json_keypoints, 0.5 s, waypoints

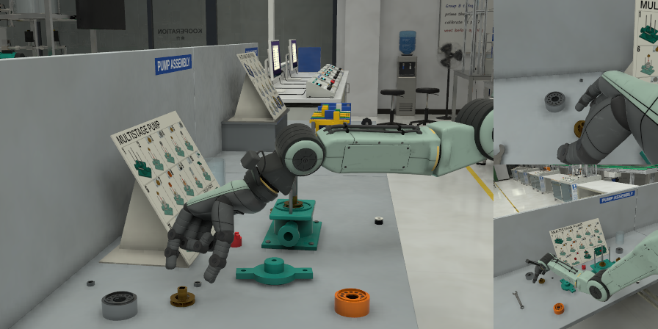R 806 268 80, 25 44 -86, 87 -49 0, 46, tips 19 12 149, 19 101 150, 8 53 90, -13 48 80. Base. Camera 532 1218 448, 18 -96 -20, -98 -18 -1
{"arm": {"points": [775.6, 215.2, 183.9, 776.9, 283.8, 80.1, 834.2, 251.8, 80.4], "thumb": [19.1, 12.0, 148.9], "index": [19.3, 100.9, 150.4], "middle": [8.4, 52.5, 89.5], "ring": [-13.4, 48.1, 79.6]}, "base": [0.0, 0.0, 0.000]}

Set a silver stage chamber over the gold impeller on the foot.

{"arm": {"points": [775.6, 215.3, 183.8, 776.9, 283.8, 80.0, 834.1, 251.9, 80.3], "thumb": [19.2, 11.7, 148.9], "index": [19.3, 101.1, 150.4], "ring": [-13.4, 48.1, 79.7]}, "base": [90.3, -0.1, -0.001]}
